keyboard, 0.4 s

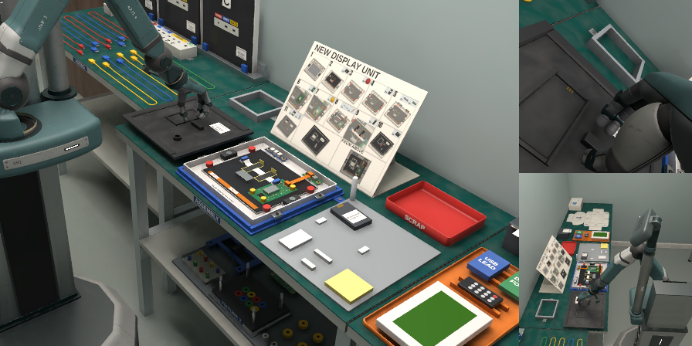R -159 841 1644, 1 100 -1, 79 0 62, 30, tips 16 24 124, 21 69 126, 4 69 125. Base. Camera 900, 2 53 85, 100 -4 0

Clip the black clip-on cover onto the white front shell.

> d2 f16
